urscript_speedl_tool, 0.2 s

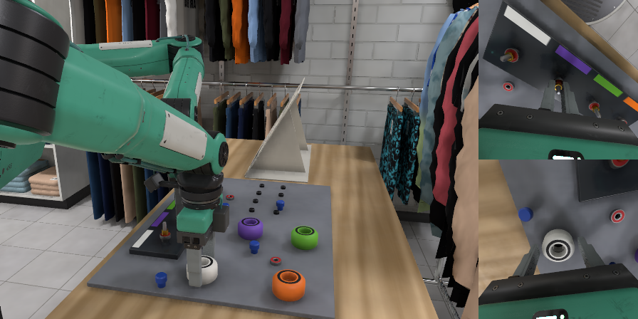R -62 388 600, 0 100 0, 21 0 98, 68. L -128 369 797, 0 100 0, -23 0 97, 12. Base. Camera 421, 0 30 95, 100 -1 0

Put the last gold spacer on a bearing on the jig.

speedl(in_tool([0.004, 0.000, 0.003, 0.00, 0.00, 0.00]), a=5) # right
rq_move(97) # right
speedl(in_tool([0.000, 0.004, 0.001, 0.00, 0.00, 0.00]), a=5) # left
rq_move(255) # left
set_base([0.000, 0.000, 0.00])
